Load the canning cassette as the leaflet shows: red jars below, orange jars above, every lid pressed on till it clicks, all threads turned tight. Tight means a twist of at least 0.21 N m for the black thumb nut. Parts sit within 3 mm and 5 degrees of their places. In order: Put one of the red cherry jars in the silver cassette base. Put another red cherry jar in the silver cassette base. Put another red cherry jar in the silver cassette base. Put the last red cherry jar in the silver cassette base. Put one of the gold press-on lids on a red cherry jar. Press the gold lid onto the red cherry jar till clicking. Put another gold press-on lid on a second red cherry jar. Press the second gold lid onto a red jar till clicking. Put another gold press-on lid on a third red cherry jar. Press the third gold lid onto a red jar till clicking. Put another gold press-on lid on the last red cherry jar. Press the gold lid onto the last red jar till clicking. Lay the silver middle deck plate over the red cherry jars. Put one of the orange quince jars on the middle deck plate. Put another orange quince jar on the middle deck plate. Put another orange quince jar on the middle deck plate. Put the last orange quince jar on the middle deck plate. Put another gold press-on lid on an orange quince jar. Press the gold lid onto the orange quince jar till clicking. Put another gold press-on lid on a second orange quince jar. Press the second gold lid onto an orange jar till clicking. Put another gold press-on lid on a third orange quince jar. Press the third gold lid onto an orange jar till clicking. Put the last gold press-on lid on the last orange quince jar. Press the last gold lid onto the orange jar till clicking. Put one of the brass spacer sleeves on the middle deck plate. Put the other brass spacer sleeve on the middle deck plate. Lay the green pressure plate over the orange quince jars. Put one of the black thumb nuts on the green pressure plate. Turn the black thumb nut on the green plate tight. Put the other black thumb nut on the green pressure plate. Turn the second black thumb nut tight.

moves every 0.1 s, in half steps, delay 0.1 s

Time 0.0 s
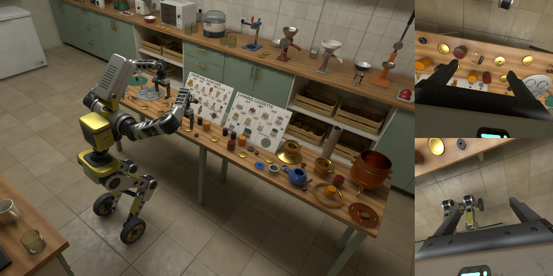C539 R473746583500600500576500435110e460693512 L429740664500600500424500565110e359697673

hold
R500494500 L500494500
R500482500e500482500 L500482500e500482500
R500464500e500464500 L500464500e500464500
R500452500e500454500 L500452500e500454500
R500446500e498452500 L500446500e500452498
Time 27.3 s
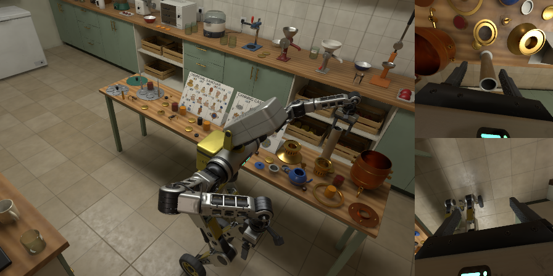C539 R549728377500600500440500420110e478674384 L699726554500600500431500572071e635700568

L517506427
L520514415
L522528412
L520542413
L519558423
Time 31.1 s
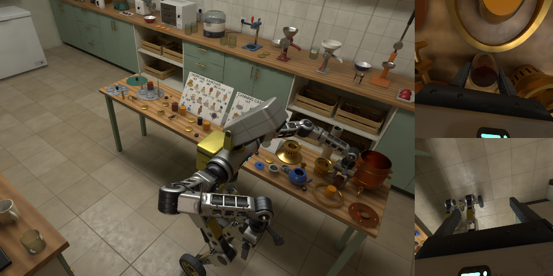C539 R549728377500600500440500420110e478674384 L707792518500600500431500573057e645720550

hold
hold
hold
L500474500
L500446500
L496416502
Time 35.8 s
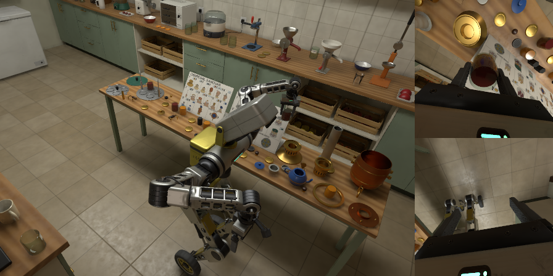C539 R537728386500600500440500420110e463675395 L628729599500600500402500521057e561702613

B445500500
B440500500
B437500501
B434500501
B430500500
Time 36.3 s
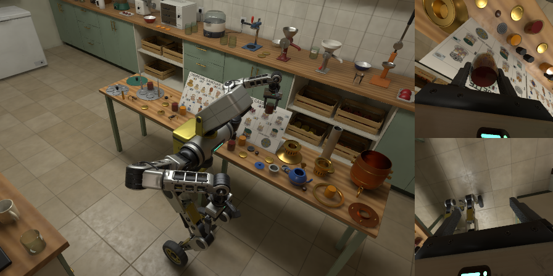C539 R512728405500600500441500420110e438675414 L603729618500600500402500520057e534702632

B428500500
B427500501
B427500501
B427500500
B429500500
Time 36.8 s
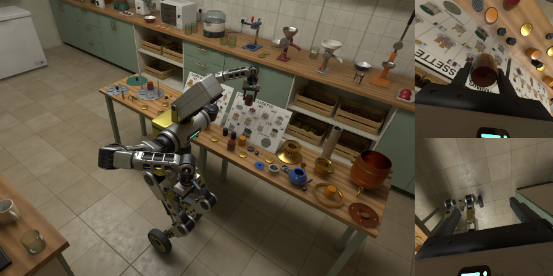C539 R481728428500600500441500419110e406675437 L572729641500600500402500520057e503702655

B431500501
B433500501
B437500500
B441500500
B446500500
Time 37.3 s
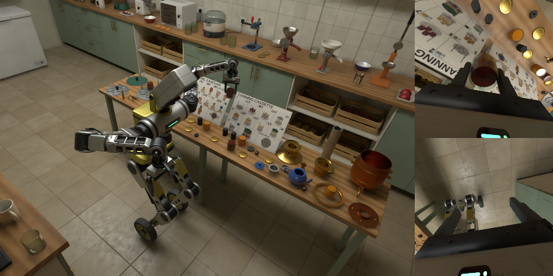C539 R452728449500600500441500419110e378675458 L542729663500600500402500520057e475702676

B451500501
B457500501
B464500500
B471500500
B478500500
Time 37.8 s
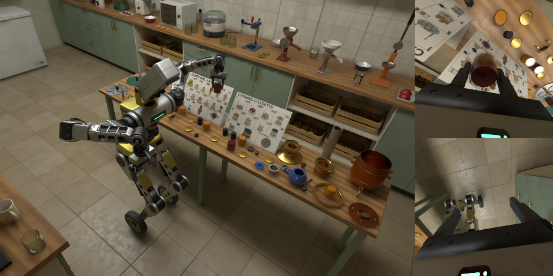C539 R434728463500600500441500419110e361675471 L523729677500600500402500520057e457702689

B486500500
B493500500
B498500504
B500500514
B500500527
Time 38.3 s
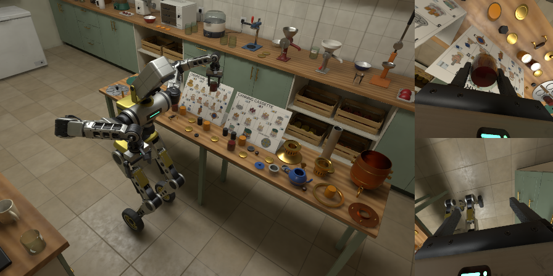C539 R431728466500600500442500419110e360675472 L518729681500600500402500519057e452702692

B500500540
R502500500 L498500502 B500500551
R502500500 B500500560
L498498502 B500500567
B500500573
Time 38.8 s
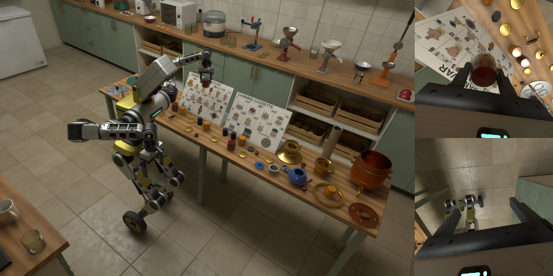C539 R451728472500600500457500410110e382674465 L499729698500600500400500502057e429702698

R500500500 B500500577
B499500578
B499500577
R500500500 B500500573
B501500568
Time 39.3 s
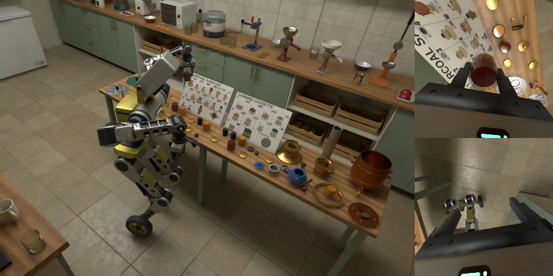C539 R479728488500600500484500401110e416674462 L462729719500600500404500473057e395702699

B500500560
B500500551
L500498500 B500500540
R498500498 B500500528
L504498498 B500500515
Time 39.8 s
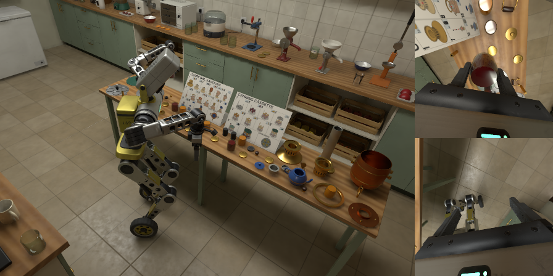C539 R496728503500600500503500400110e436674464 L434729726500600500411500455057e375702694

R498500498
hold
hold
hold
hold
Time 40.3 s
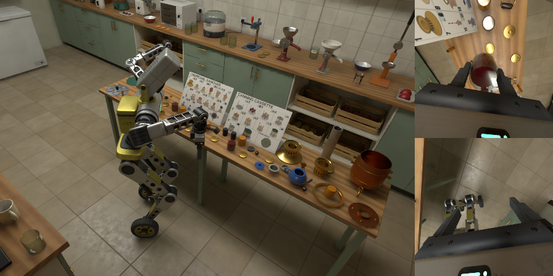C539 R497728504500600500505500400110e437674464 L433729726500600500411500454057e374702694

L494498524e502478496
L487498551e509456495
L479500576e516444496
L471504592500500500500e526444500
L461510597e531462509
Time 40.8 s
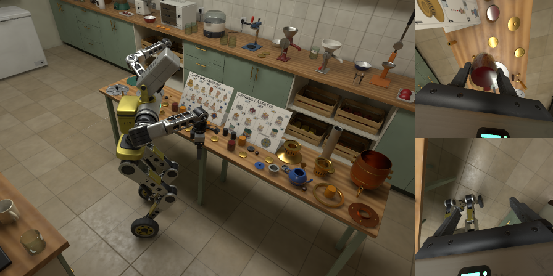C539 R497728504500600500505500400110e437674464 L429729741500600499411500454057e378692694

L455518596e531490517
L446530587
L437540576
L430552562
L427562547
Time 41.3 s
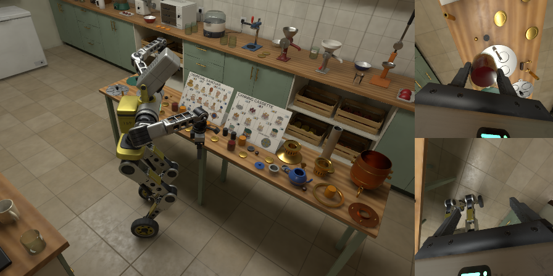C539 R497728504500600500505500400110e437674464 L414739763500600499411500454057e383694698

L434574538
L445584531
L462594521
L477594512
L489578505
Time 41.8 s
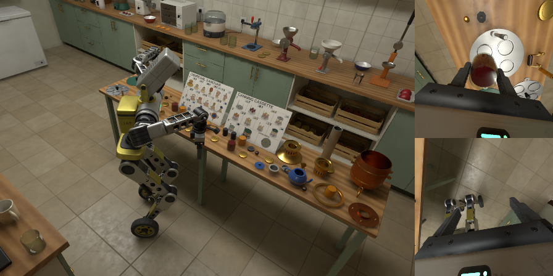C539 R497728504500600500505500400110e437674464 L401762770500600500411500454057e383703700

L496556502
L498528500
hold
hold
hold
hold
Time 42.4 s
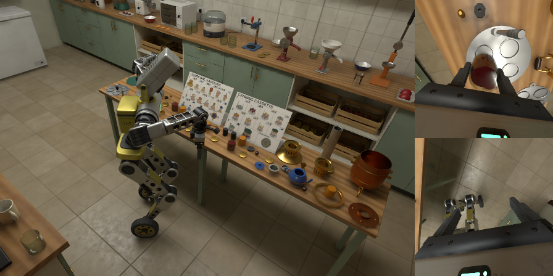C539 R497728504500600500505500400110e437674464 L401770770500600500411500454057e383706701

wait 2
L498520500e498514500
L496544500e498524500
L498564500
L500568500
L502554500
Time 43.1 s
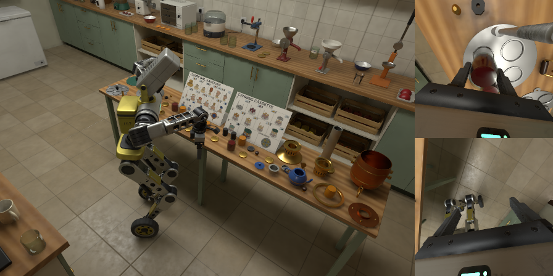C539 R497728504500600500505500400110e437675464 L400782770500600500411500454057e384712702

L500536500
L500524500
L500520498502500500511
L500512498
hold
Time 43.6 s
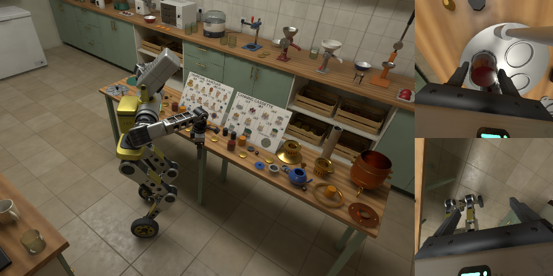C539 R497728504500600500505500400110e437675464 L400789770500600500411500454068e384715702

hold
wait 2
L500474500
L500444500
L500416500
L500400500e491466493
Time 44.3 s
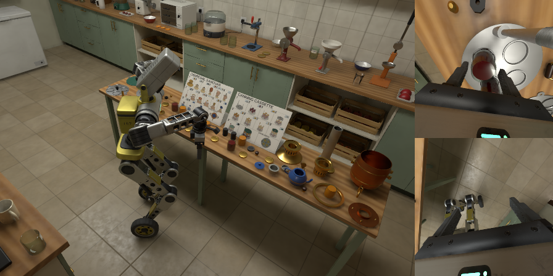C539 R497728504500600500505500400110e437675464 L400779770500600501411500454068e383710701

L502390500
L504390496498498500503
L518396482
L535410465
L555436447
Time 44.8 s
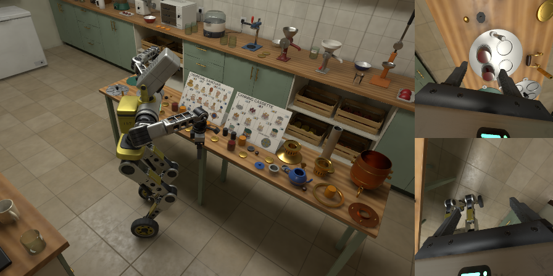C539 R497728504500600500505500400110e437674464 L404751767500600500412500453071e381699698

L571464432e474478476
L579488423e476490480
L582500421
L584504421
L582506421
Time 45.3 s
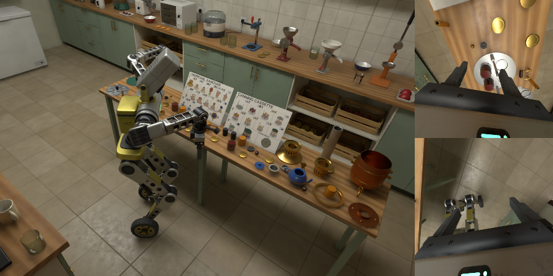C539 R497728504500600500505500400110e437674464 L424747747499600500412500453071e376694693

L582506421
L584506421
L584506421
L581504423e528504521
L581504423e534510525
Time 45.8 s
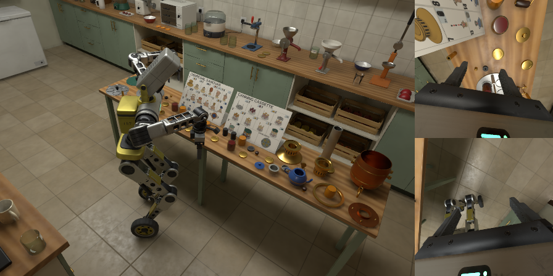C539 R497728504500600500505500400110e437674464 L446748726500600500412500453071e381693696

L581504423
L580506421
L578508419
L578508419
L576510419
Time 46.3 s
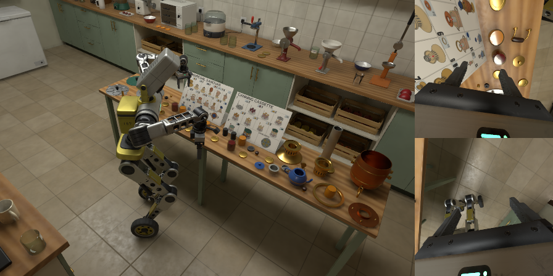C539 R497728504500600500505500400110e437675464 L467749705500600500412500453071e395697705

L576512419
L574512416
L574512416
L572514416
L570516414e627590492
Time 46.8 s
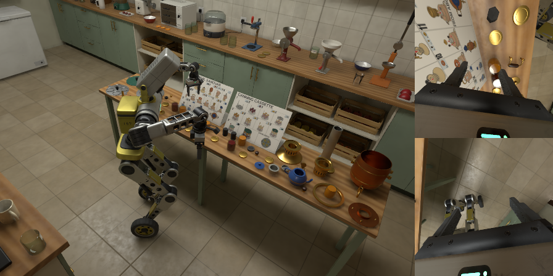C539 R497728504500600500505500400110e437675464 L487753683500600500412500453071e423716711

L570518412e623570477
L570518412e611542470
L566520412e602516465
L564520412e592502462
L564522412e588486458
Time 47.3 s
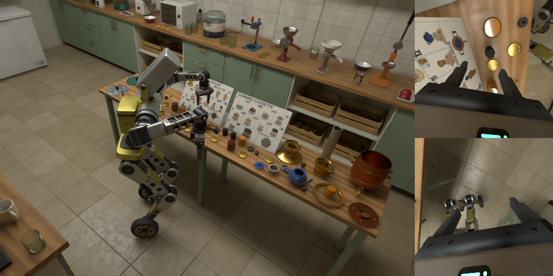C539 R497728504500600500505500400110e437674464 L505758659500600500412500453071e452726703

L565522410e585486452
L563522409e581486445
L561524409e576494439
L560526411
L561526409
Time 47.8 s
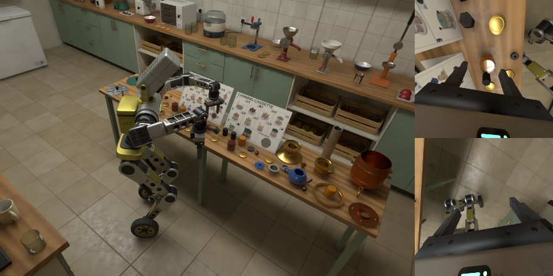C539 R497728504500600500505500400110e437674464 L521764635500600500412500453071e474723687

L561526409
L563524409
L563524409
L561526409
L563526409
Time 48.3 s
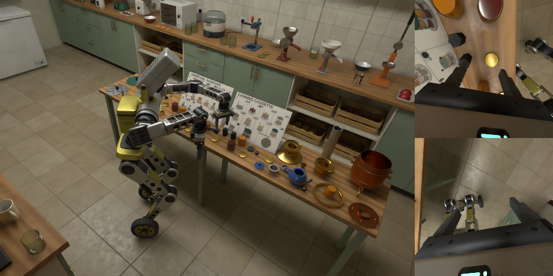C539 R497728504500600500505500400110e437674464 L538770611499600500412500453071e489725663

L562526411
L558524415
L547520430
L535514451
L520508476
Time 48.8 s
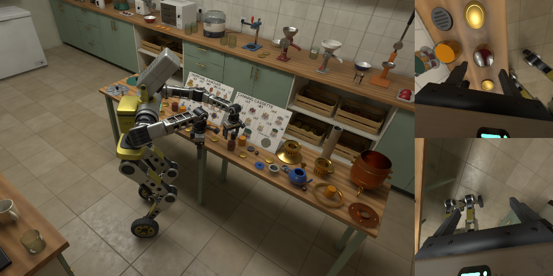C539 R497728504500600500505500400110e437674464 L551776591499600500412500453071e494723634

hold
L502502500
L500502500500498500500
hold
L500500500
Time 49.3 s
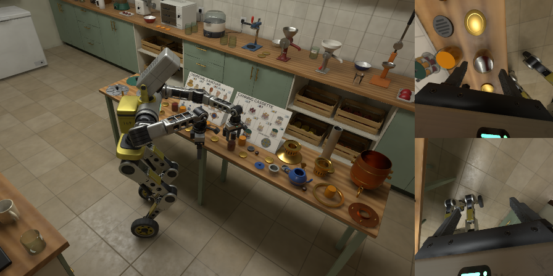C539 R497728504500600500505500400110e437674464 L552776590500600500412500452071e494723632

hold
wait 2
L500520504
L497540506
L497556506
L498560502
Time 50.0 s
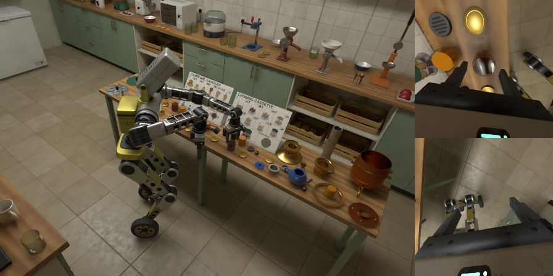C539 R497728504500600500505500400110e437674464 L551783591500600500412500452071e493727633

L500552500
L500538500
L500518500
L500506500
hold
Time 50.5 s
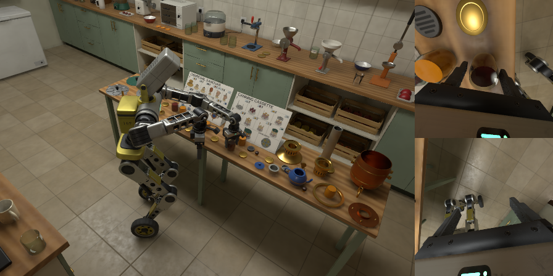C539 R497728504500600500505500400110e437674464 L551792591500600500412500452071e492730632

L500500500500500500460
L500500500500500500460
L500500500500500500460
L500500500500500500490
L500500500500500500490
L500500500500500500490
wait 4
L500474500
L500444500
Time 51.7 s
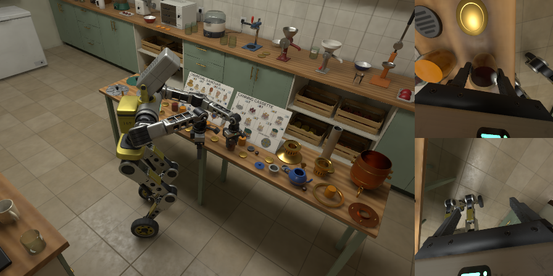C539 R497728504500600500505500400110e437674464 L551791591500600500412500452056e493730632

L502412500
L497396506
L484400525
L467416549
L453440570
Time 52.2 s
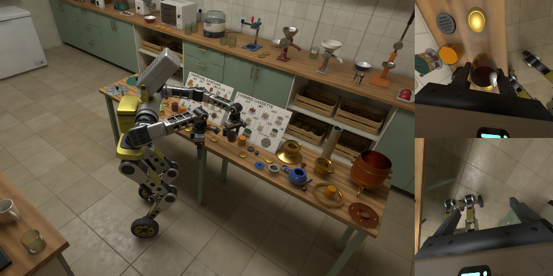C539 R497728504500600500505500400110e437674464 L549768594500600500412500453056e494720643

L446458583
L441466591
L439468593e462490607
L439470591e454482602
Re502502500 L439470591e447468595
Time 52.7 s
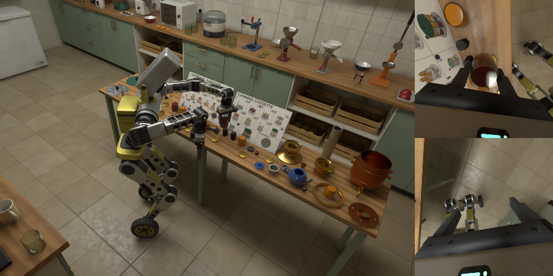C539 R497728504500600500505500400110e437675464 L535757617501600500412501452056e486717671

L439470591e442472589
L441468591e436482582
L441470591
L441470591
L439470591
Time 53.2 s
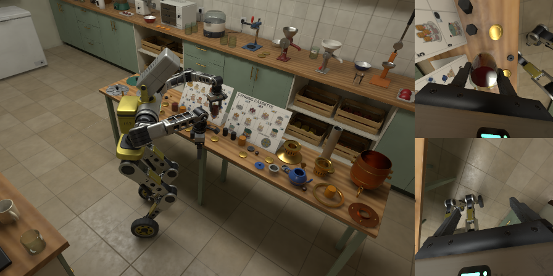C539 R497728504500600500505500400110e437675464 L519750641500600500412500453056e469713693

L439470591
L441472593
L441474593
L439476593
L439478591500502500500
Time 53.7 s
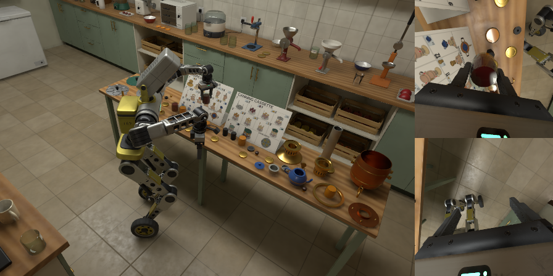C539 R497728504500600500505500400110e437675464 L503742665500600500412500453056e446712706

L439478593
L441478593
L441480593
L444484587
L458490560
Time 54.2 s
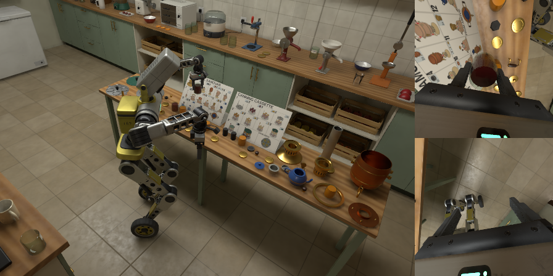C539 R497728504500600500505500400110e437675464 L487737690500600500412500453056e423713711

L477494532
L488494519
L490494517
L488494519e486496499
L488496517e486494499
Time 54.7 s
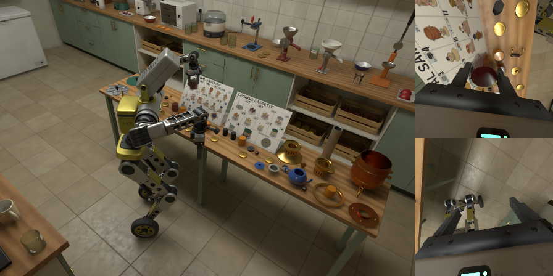C539 R497728504500600500505500400110e437675464 L482736699500600500412500453056e418713711

L488496517e486496499
Re500500502 L488496517e482490498
L488496519
L486496521
L474492542
